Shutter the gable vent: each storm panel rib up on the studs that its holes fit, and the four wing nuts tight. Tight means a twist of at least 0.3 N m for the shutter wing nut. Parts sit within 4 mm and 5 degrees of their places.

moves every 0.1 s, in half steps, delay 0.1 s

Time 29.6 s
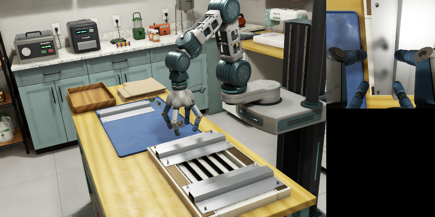C522 R506637539500600499460499408081t500450658i550500657m500550657r450500658e557534574

R445500605
R446500603
R446500603
R448500604
R448500604
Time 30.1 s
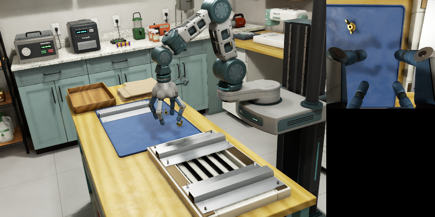C522 R492637567500600499460500408081t500450658i550500657m500550657r450500658e551534586

R448500604
R446500603
R446500603
R448500604
R448500604
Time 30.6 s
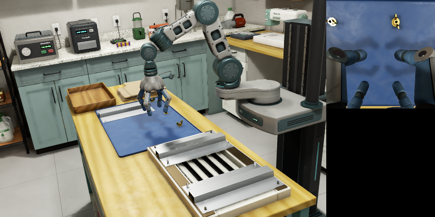C522 R478637594500600499460500408081t500450658i550500657m500550657r450500658e542537597

R446500603
R446500603
R446500603
R447500606502502501500
R448500604
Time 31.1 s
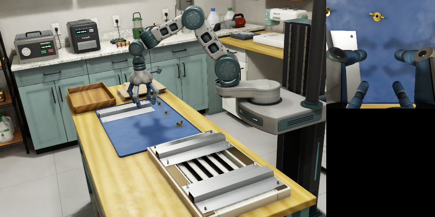C522 R464637621501600499460500408081t500450658i550500657m500550657r450500658e531543610

R446500603
R448504601
R449512600
R454524586
R465538564
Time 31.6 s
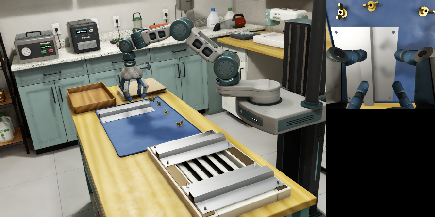C522 R451638648501600500459500409081t500450658i550500657m500550657r450500658e518556625

R479542537
R489534517
R496522505
hold
hold
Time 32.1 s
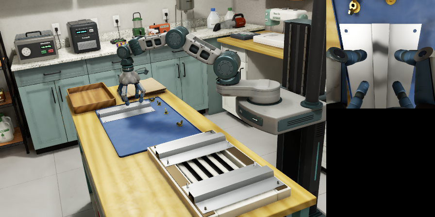C522 R447647655500600500459500409081t500450658i550500657m500550657r450500658e513566631

hold
hold
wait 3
R498500499
hold
hold
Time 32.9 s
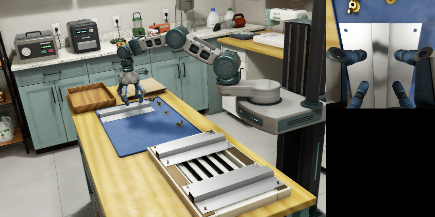C522 R446647655500600500459500409081t500450658i550500657m500550657r450500658e513566631

hold
R500512500
R500526500
R500536500
R500536500t500505500i495500500m500495500r505500500
R500530500
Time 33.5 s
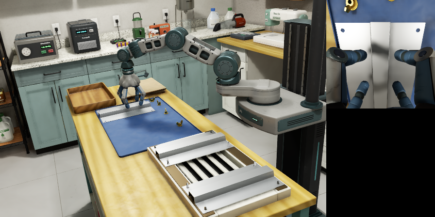C522 R446651655500600500459500409081t500450658i550500657m500550657r450500658e512567631

R500520500t500505500i495500500r506500500
R500510500t500505500i495500500m500495500r506500500
Rt500506500i495500500m500495500r506500500
Rt500506500i495500500m500495500r506500500
Rt500506500i495500500m500495500r506500500
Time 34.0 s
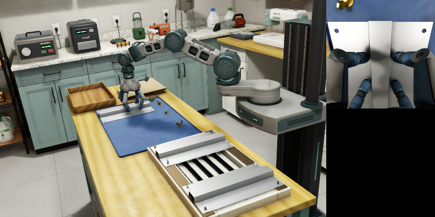C522 R446656655500600500459500409067t500458658i543500657m500544657r458500658e511569631

Rt500506500i495500500m500495500r506500500
Rt500501500i499500500m500495500r506500500
Rt500507497i490500497m500490497r511500496
Rt500520492i471500488m500471489r529500487
Rt500531485i455500476m500456476r544500474
Rt500532484i452500472m500453472r547500471
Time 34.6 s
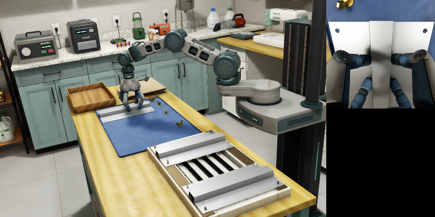C522 R446656655500600500459500409054t500465656i538500657m500538657r465500657e511569631

hold
R500490500
R500472500
R501446498
R503422492
R514414473
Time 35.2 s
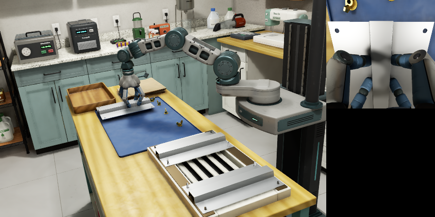C522 R447649655500600500459500409052t500466656i537500657m500537657r465500657e512567631

R532426444
R546450416
R554474403
R558492398
R558498398
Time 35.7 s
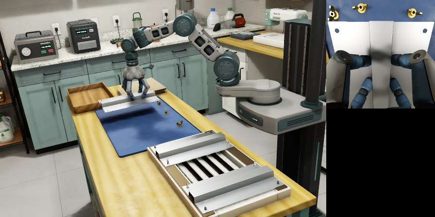C522 R457636637500600500459500409052t500466656i537500657m500537657r465500657e522551621

R558498398
R558498398
R558498398
R558496398
R558496398
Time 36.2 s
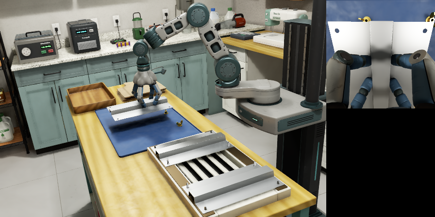C522 R472636610500600501459500409052t500466656i537500657m500537657r465500657e535540606

R557498400
R558498401498498499500
R557498400
R558498398
R558498398
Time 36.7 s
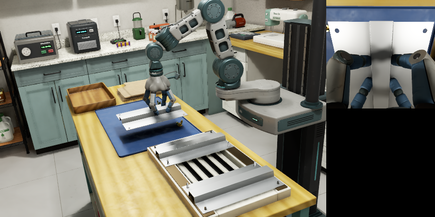C522 R487636583500600500460500409052t500466656i537500657m500537657r465500657e548535594

R558496398
R557496400
R557498400
R557498400
R558498398
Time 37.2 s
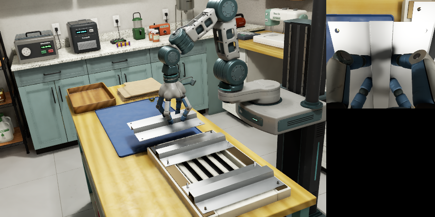C522 R502636557500600500460500409052t500466656i537500657m500537657r465500657e557533584

R558498398t500529486m501454472
R557498400
R557498400
R557498400
R558498398
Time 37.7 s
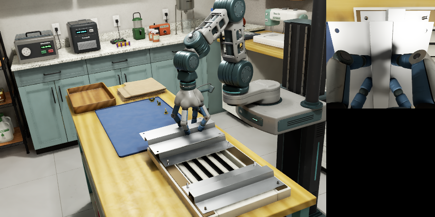C522 R517636530500600501460501409052t500466656i537500657m500537657r465500657e562533573

R557498400
R557496400
R555498405
R549500416m501454472
R540506430m501454472
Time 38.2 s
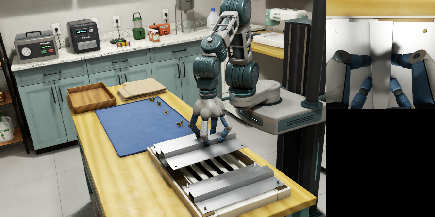C522 R532636504501600501460501408052t500466656i537500657m500537657r465500657e565535558

R531510445499498502500m501454472
R521514463m501454472
R511516480m501454472
R505512491m501454472r545501472
R501506498i453501472m502454472r545501472
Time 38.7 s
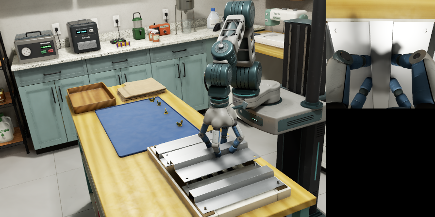C522 R538640493500600501460501408052t500466656i537500657m500537657r465500657e567537548

Ri453501472m502454472r545501472
Ri453501472m502454472r545501472
Ri453501472m502454472r545501472
Ri453501472m502454472r545501472
R500506500498500503500i453501472m502454472r545501472
R499514502496502502500i453501472m502454472r545501472
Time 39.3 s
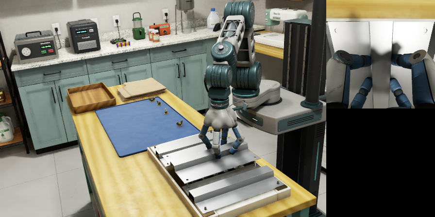C522 R538640493500600500460500408052t500466656i537500657m500537657r465500657e566537547

R500516503i453501472m502454472r545501472
R499512502t500529487i453501472m502454472r545501472
R500510500i453501472m502454472r545501472
R501512498i453501472m502454472r545501472
R500514500i453501472m502454472r545501472
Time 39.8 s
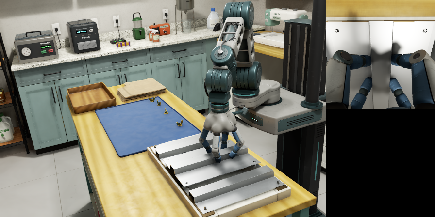C522 R538645493500600499460499409052t500466656i537500657m500537657r465500657e566537546

R502514501i453501472m502454472r545501472
R502510501i453501472m502454472r545501472
R500506500i453501472m502454472r545501472
R500502500i453501472m502454472r545501472
Ri453501472m502454472r545501472
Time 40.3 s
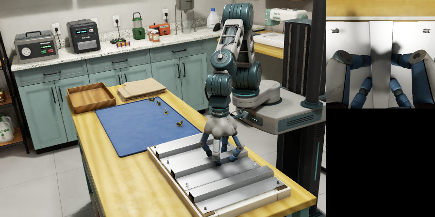C522 R538648493500600499460499409052t500466656i537500657m500537657r465500657e565538544

Ri453501472m502454472r545501472
Ri453501472m502454472r545501472
Ri453501472m502454472r545501472
R500500500t500515495i474501489m501474489r525501489
R500496500t500500499i501500500m500501500r500500499
Rt500498500i502500500m500502500r498500500
Rt500496500i504500500m500504500r496500500
Rt500489501i510500500m500510500r489500500
Rt500486501i513500500m500513500r485500500
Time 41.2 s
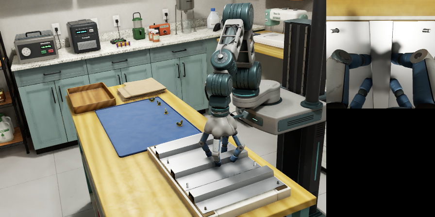C522 R538648493500600499460499409060t500462656i541500657m500541657r462500657e565538544

Rt500488501i510500500m500510500
Rt500495500i504500500m500504500r495500500
hold
Rt500501500i499500500m500499500
R500500503
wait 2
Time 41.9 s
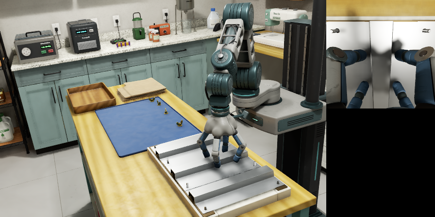C522 R538648493499600499460499409082t500450657i551500657m500550657r450500657e565538545

hold
R500480500t500512500i489500500m500489500r511500500
R499462504
R492448527503496500500t500512500i489500500m500489500r511500500
R482450555504494498500t500512500i489500500m500489500r511500500
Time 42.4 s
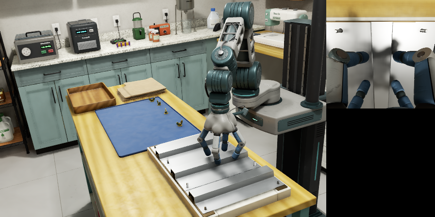C522 R538644494499600498460498409066t500459657i544500657m500544657r457500657e566537547

R473466583501492498500t500512500i489500500m500489500r511500500
R467486599500492500500t500512500i489500500m500489500r511500500
R465498605501492498500i489500500m500489500r511500500
R465500605503492500500t500505500i490500500m500490500r510500500
R465500605503492500500t500503500i496500500m500496500r504500500
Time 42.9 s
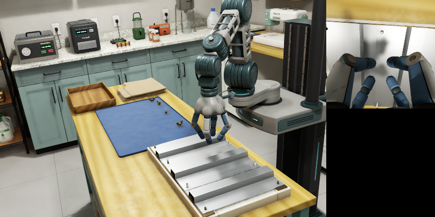C522 R531637515500600499466499406035t500475657i529500657m500529657r472500657e567533565

R465500605500492500500i496500500m500496500r504500500
R465500605500492500500t500505498i493500497m500493497r507500497
R465500605502492501500t500501500i498500500m500498500r502500500
R466500604503492500500t500505498i493500497m500493497r507500497
R466500604503492500500t500498501i503500501m500503501r497500501
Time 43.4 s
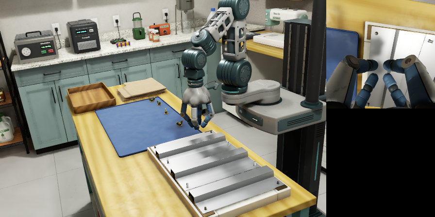C522 R522637542500600499473499404021t500480656i520500656m500520656r481500656e569533582

R465500605500492500500i502500501m500502501r498500501
R467500606500492500500i503500502m500503502
R467500606502494501500
R466502604503492500500
R467512599503492500500
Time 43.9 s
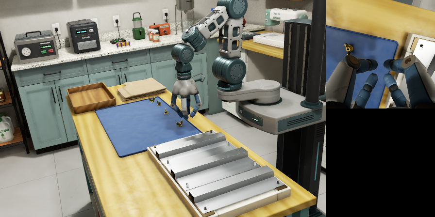C522 R513637570500600499480499402024t500478657i522500657m500521657r479500657e569533595

R469524590500492500500
R478538567500492500500
R488544541502492501500
R494540518502494501500
R498528506
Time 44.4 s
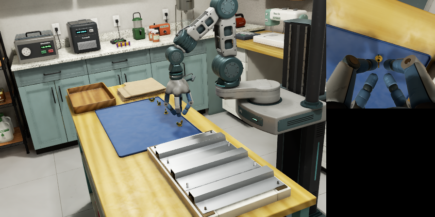C522 R507644590501600500488500401024t500478657i522500657m500521657r479500657e561533601

R500514500
hold
hold
R500500500
hold
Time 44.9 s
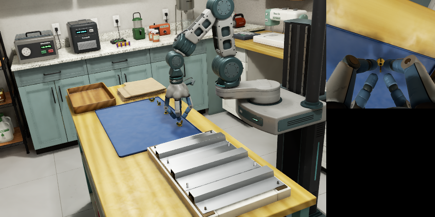C522 R506648591500600500489500401024t500478657i522500657m500521657r479500657e558533600

R500508500t500502499i497500499m500497499r502500499
R500520500t500505498i493500497m500493497r506500497
R500530500500498500500t500501499i498500499m500498499r501500499
R500532500t500503499i495500498m500495498r505500498
R500528500t500502502i499500502m500499502r500500502
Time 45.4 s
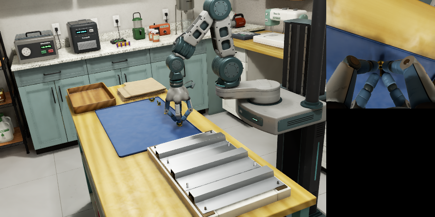C522 R506652591500600500490500401017t500481656i518500656m500517656r482500655e555534600

R500522500t500502502
R500514500t500502501i499500502m500499502r500500502
Rt500505500i496500501m500496501r503500501
R500502500t500506500i495500500m500495500r504500501
Ri495500500m500494500r505500500
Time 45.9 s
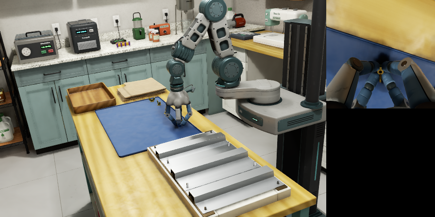C522 R506656591500600500490500401011t500485658i515500658m500515658r483500657e550534599

Rt500502499i497500499m500497499r502500499
Rt500505497i493500496m500492496r506500496
Rt500508495i488500493m500488493r510500494
Rt500509495i487500492m500486492r512500493
Ri488500493
R500496500
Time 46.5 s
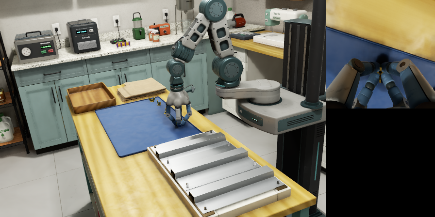C522 R506657591500600500490500401008t500487658i513500657m500514658r485500657e550534599

R500480500i489500494
R500462500500498500500
R501446498500486500500
R502436497500470500500
R507434488500462500500
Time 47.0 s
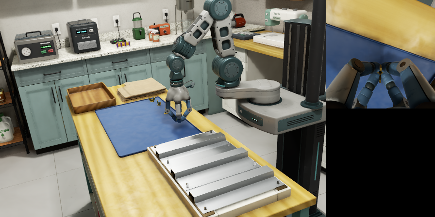C522 R507650590500600500494500400008t500487657i513500657m500513658r485500657e557533600

R513440477501462498500
R521452463501462498500
R527466453498460499500
R534482445498460499500
R536494442500462500500
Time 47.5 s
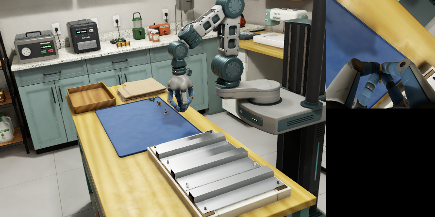C522 R511635583500600500528500404008t500487657i513500657m500513658r485500657e570533603

R536500439500462500500
R534500441500462500500
R536500442500462497500
R536500442498462499500
R534500441500460500500
